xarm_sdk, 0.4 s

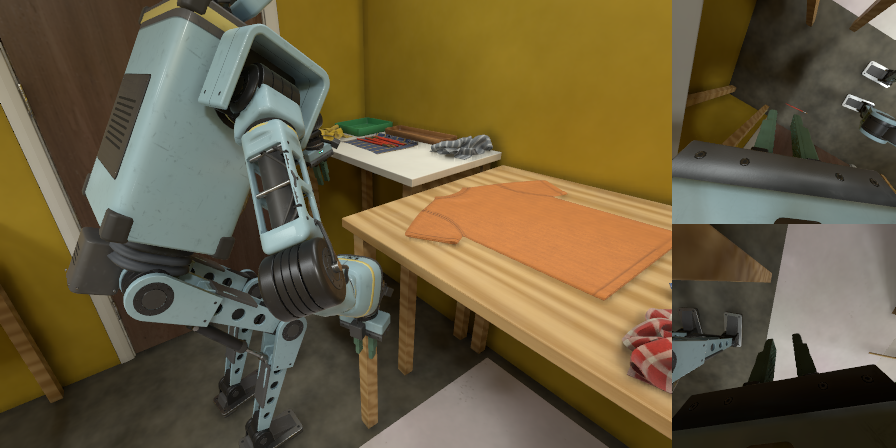R 195 -367 462, 1 1 -100, 34 -94 0, 24. L 446 109 726, 18 -2 -98, -97 -16 -18, 21. Base. Camera -227 -842 1127, 54 72 -44, 78 -62 -6
right.set_servo_cartesian([195.2, -367.3, 462.1, -179.9, -0.5, 19.8])
right.set_gripper_position(188)
left.set_servo_cartesian([446.4, 108.7, 725.9, -169.7, -2.6, -81.4])
left.set_gripper_position(160)
base.move(0.0, 0.0, 0.0)

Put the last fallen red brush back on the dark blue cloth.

left.set_servo_cartesian([435.2, 125.4, 639.3, -174.6, -2.2, -67.1])
base.move(-0.1, 0.0, 0.0)
